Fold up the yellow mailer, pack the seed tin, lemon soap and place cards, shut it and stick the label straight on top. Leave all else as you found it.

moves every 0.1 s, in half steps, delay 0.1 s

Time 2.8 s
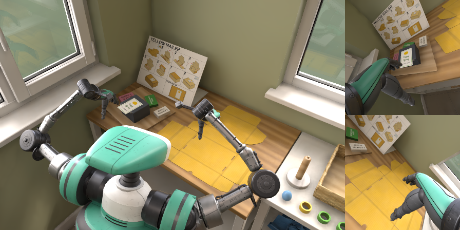C542 R530720474500600500540500592096t515488623i521606624m504606625r487607622l472604602e574708393 L420727512500600500461500408096t515512623i521394624m504394625r488393622l472396602e348729461

hold
B499499494
B497498480
B495496462
R503498496 B493494447
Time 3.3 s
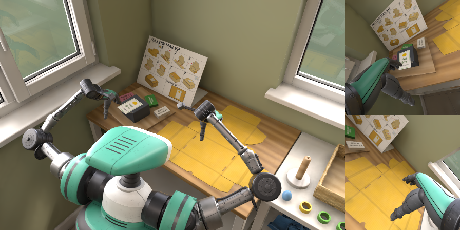C542 R534720470501600500543500590096t515488623i521606624m504606625r487607622l472604602e574708389 L425727513500600500458500409096t515512623i521394624m504394625r488393622l472396602e350729462

B492493438
B491493436
L499498498 B492494443
B494495456
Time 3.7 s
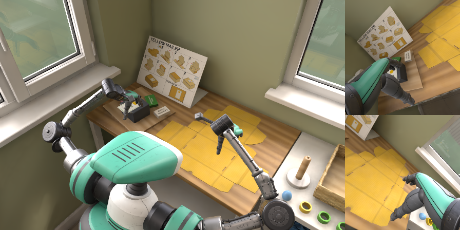C542 R552720449500600500558500581096t515488623i521606624m504606625r487607622l472604602e577708364 L452727509500600500443500418096t515512623i521394624m504394625r488393622l472396602e368729473

B497497475
hold
hold
hold
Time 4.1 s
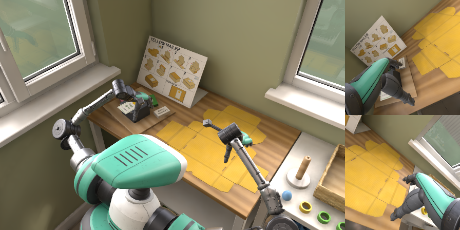C542 R557720440500600500563500578096t515488623i521606624m504606625r487607622l472604602e577708351 L461727507500600500438500421096t515512623i521394624m504394625r488393622l472396602e377729477

hold
hold
hold
hold
R500498500 L500498500
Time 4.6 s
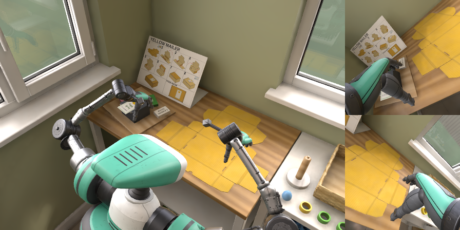C542 R557720440500600500563500578096t515488623i521606624m504606625r487607622l472604602e577708351 L461727507500600500438500421096t515512623i521394624m504394625r488393622l472396602e377729477

R499488498e501500504 L499488498e500494500
R497476497502500499500e499496508 L497476497502500499500e502484499
R496462495e498488510 L496462495e503474497
R496454495e495480510 L496454495e507468499
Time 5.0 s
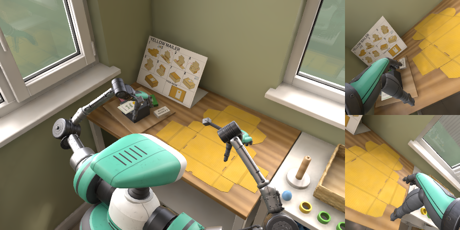C542 R557718441501600500563499578096t515488623i521606624m504606625r487607622l472604602e577708352 L461725507500600501438501421096t515512623i521394624m504394625r488393622l472396602e377727477

R497444497502500499500e492470509 L499444498502500499500e510460499
R499452498e490466503 L499450498e505458496
R499458498e490466501 L500456500e502458493
R500460500e490464498 L502460499e498456491
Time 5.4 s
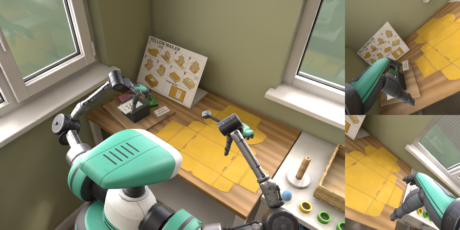C542 R556707440501600501563498578096t515488623i521606624m504606625r487607622l472604602e576703354 L460714506501600501438502421096t515512623i521394624m504394625r488393622l472396602e379720476

R500456500e490462498 L500458500e498456491
R502462499e489466496 L499462498e498460491
R500458500e490462498 L500458500e502458493
R500458500e489462499 L500458500e502458493
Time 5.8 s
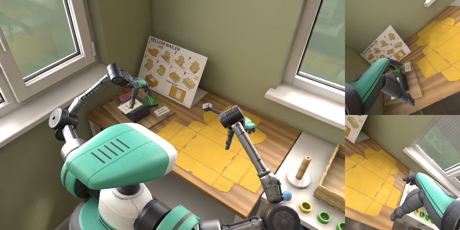C542 R556699440501600501563498578096t515488623i521606624m504606625r487607622l472604602e574695353 L460706506501600501438502421096t515512623i521394624m504394625r488393622l472396602e379712475

R500460500e490464498 L500460500e502460493
R500462500e489464496 L500462500e501460492
R500458500e487460498 L500454500e501454492
R500456500e487460498 L500454500e501452492
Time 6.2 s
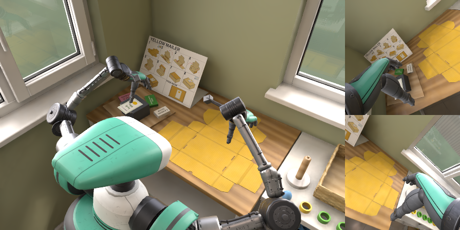C542 R556691440501600501563499578096t515488623i521606624m504606625r487607622l472604602e571688353 L460698506501600501438501421096t515512623i521394624m504394625r488393622l472396602e379703474

R500456500e489460499 L500458500e501454492
R501460502e489464499 L501462502e502460493
R501460502e488464502 L501460502e505460493
R501456502e487464503 L501454502e506458495
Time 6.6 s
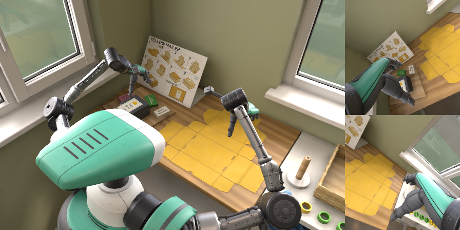C542 R556682440501600501563499578096t515488623i521606624m504606625r487607622l472604602e569680353 L460689506501600501438501421096t515512623i521394624m504394625r488393622l472396602e379694472

R501456502499500498500e488466505 L501454502500500500500e506458495
R503460500e490470506 L501460502e509462495
R501468502e490476503 L501468502498500501500e505466493
R501478502498500501500e491484502 L501478502e502472493
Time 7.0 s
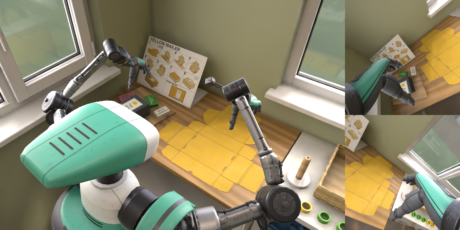C542 R556673440501600501563499578096t515488623i521606624m504606625r487607622l472604602e567673354 L460680507501600501438501421096t515512623i521394624m504394625r488393622l472396602e381686471

Re494498505 Le502488496
R501500502
L501500502
hold
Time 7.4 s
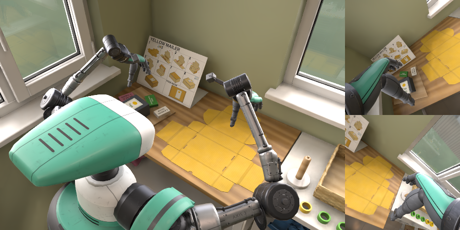C542 R557671440500600500563500578096t515488623i521606624m504606625r487607622l472604602e565671354 L460678507500600500438500421096t515512623i521394624m504394625r488393622l472396602e381683470

hold
hold
E502504
E510524
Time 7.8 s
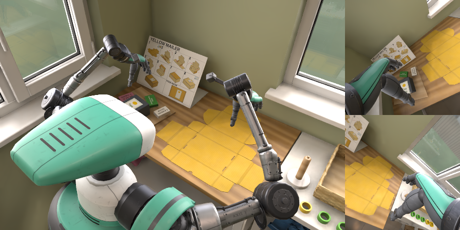C542 R557671441500600500563500578096t515488623i521606624m504606625r487607622l472604602e565671355 L461678507500600500438500421096t515512623i521394624m504394625r488393622l472396602e381683470

E522555
E535588
E542607
E542606
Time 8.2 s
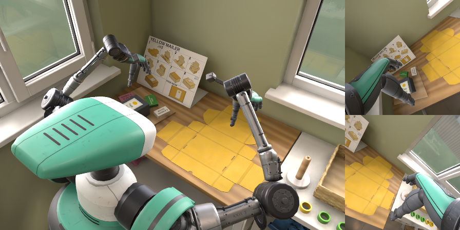C542 R557671441500600500563500578096t515488623i521606624m504606625r487607622l472604602e565671355 L461678507500600500438500421096t515512623i521394624m504394625r488393622l472396602e381683470

E533583
hold
hold
hold
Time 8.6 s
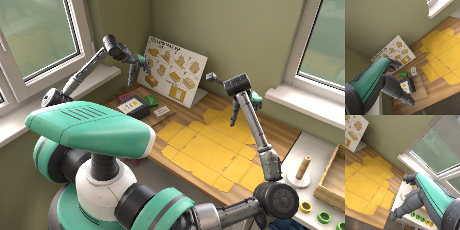C542 R557671441500600500563500578096t515488623i521606624m504606625r487607622l472604602e565671355 L461678507500600500438500421096t515512623i521394624m504394625r488393622l472396602e381683470

hold
hold
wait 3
Li501500500r500507501l500501501
Li502500500m501500500r500533498l501518507
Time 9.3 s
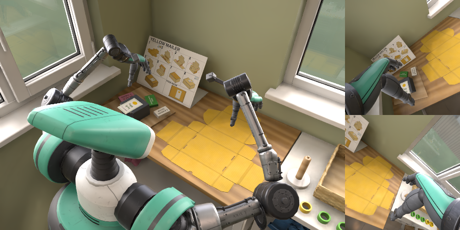C542 R557671441500600500563500578096t515488623i521606624m504606625r487607622l472604602e565671355 L461678507500600500438500421096t515512623i521394624m504394625r488393622l472396602e381683470

Li502500500m502500500r501561474l505549500
Lr502554453l507562474
Lr500529451l505543454
Lr501507473
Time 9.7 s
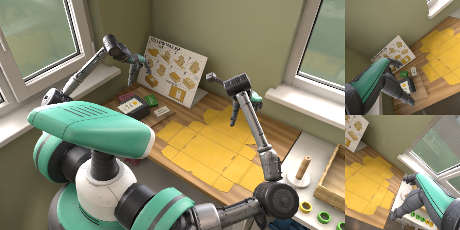C542 R557671441500600500563500578096t515488623i521606624m504606625r487607622l472604602e565671355 L461678507500600500438500421096t515512623i523394624m506394625r488458586l478456591e381683470

Lr501501489
Lr501500496l500500493
Lr500500498l501500496
Ri501500500r500494501l500499500 Lr500500498l500499497
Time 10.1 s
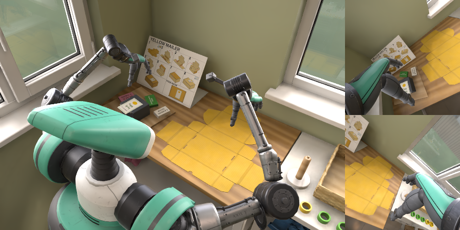C542 R557671441500600500563500578096t515488623i521606624m504606625r487607622l472604602e565671355 L461678507500600500438500421096t515512623i523394624m506394625r490460567l478461562e381683470

Ri502500500m501500500r500467498l502482507
Rm502500500r502438474l505451500
Ri502500500m502500500r502445453l507438474 Ll501500500
Rr503470452l505457455
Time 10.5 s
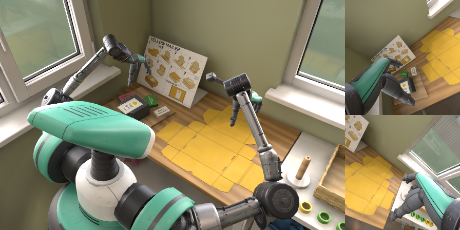C542 R557671441500600500563500578096t515488623i523605624m505606625r487555608l474568608e565671355 L461678507500600500438500421096t515512623i523394624m506394625r490460566l478460560e381683470

Rl503485459
Rl500500480
hold
R508522503r501500498 L511520503
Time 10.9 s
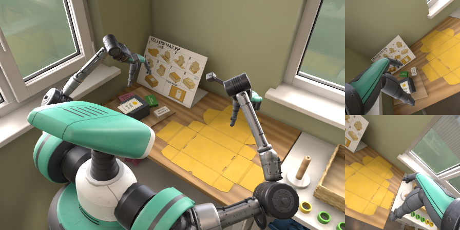C542 R557671441500600500563500578096t515488623i524605624m506606625r490539570l478539561e565671355 L461678507500600500438500421096t515512623i523394624m506394625r490460566l479461560e381683470

R525566510498498501500l501500499 L532560510498502501500
R541606515496496502500r500500498 L552596518496502502500
R549620517497496504500r500501498 L561610522497502504500
R550620519 L560610525497502504500
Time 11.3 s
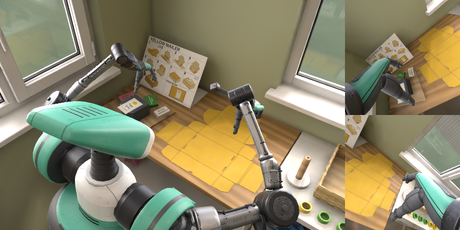C542 R562685443500600498562502579096t515488623i524605624m506606625r490539568l479539560e566677352 L468691510499600499437498422096t515512623i523394624m506394625r490460566l479461560e383687470

R548620518499498503500 L558608522498504501500
R545618517498496501500 L558608522
R547618516498496501500 L558608522498502501500
R548620518498496501500e494534489 L559610523498502501500
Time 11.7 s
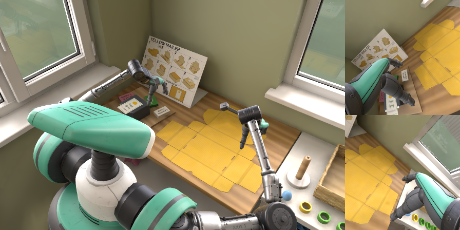C542 R572710447498600497560504580096t515488623i524605624m506606625r490540567l479539560e566687347 L480714514497600497436496424096t515512623i523394624m506394625r490460566l479461560e389695470

R549620517499496503500 L559610523498502501500
R549620517498496501500 L559612523498502501500
R548620518498498501500 L559608523498502501500
R546618519498498501500 L559610523498502501500e559528492
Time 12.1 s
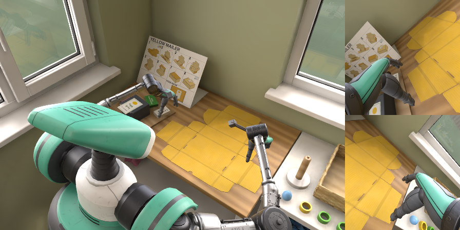C542 R582734450496600494557507582096t515488623i524605624m506606625r490540567l479539560e564695347 L492736518495600495434493425096t515512623i523394624m506394625r490460566l479461560e399703469

R548618518498496501500 L559610523
R540598516 L549590520500502500500
R522552509 L526548511
R506512503502500499500
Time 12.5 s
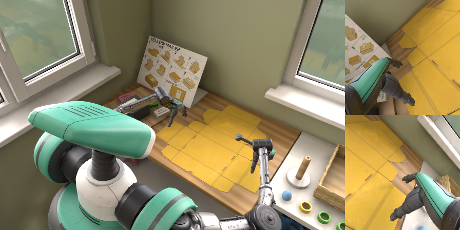C542 R590756454495600492555509583096t515488623i524605624m506606625r490540567l479539560e561702352 L502756522494600493433490426096t515512623i523394624m506394625r490460566l479461560e412708468

L497496499
hold
hold
hold
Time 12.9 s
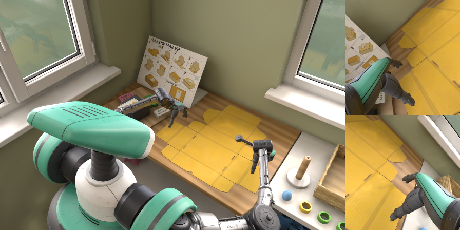C542 R590756454495600493555508583096t515488623i524605624m506606625r490540567l479539560e560702353 L502756522494600494433491426096t515512623i523394624m506394625r490460566l479461560e413709467

L503500501
R500498500 L503498501
R500498500
L500498500
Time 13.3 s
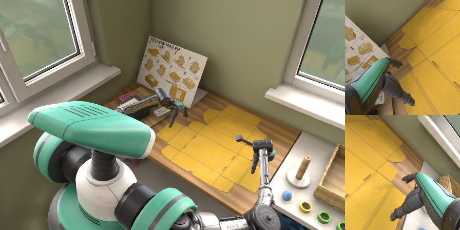C542 R591756454495600493556508583096t515488623i524605624m506606625r490540567l479539560e560702353 L503756523494600494433491426096t515512623i523394624m506394625r490460566l479461560e414709467

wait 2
R496532505 L496532497500498500500
R492560506 L495562496
R489564506 L497566495
R495540503e494508505 L501538497
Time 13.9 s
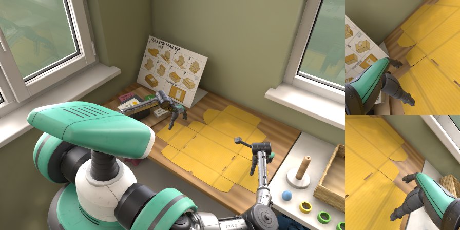C542 R590762455495600493555509583096t515488623i524605624m506606625r490540567l479539560e559704355 L502762522494600493434491426096t515512623i523394624m506394625r490460566l479461560e414711466

R497518499 L499516498
hold
R499514498m501500501 L500510500
Lm501501501
